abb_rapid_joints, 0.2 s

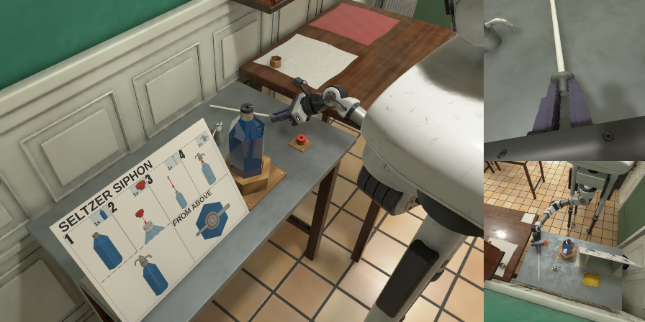R joints 97 53 -85 104 -99 54 -33, 756 -233 797, 72 37 -59, 47 -88 1, 12. Torso joints 603. Base. Camera 72 531 1632, 52 -46 -72, -67 -74 -1
MoveAbsJ [97.0,53.4,-84.7,103.6,-98.9,54.4,-33.3], vmax, fine, tool0;
g_MoveTo 12.2;
Set_torso [603.3];
Set_base [0.0,0.0,0.0];

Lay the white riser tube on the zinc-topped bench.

MoveAbsJ [97.1,52.9,-85.0,103.1,-98.8,54.2,-33.7], vmax, fine, tool0;
g_MoveTo 0.2;
Set_base [0.0,-0.2,0.0];
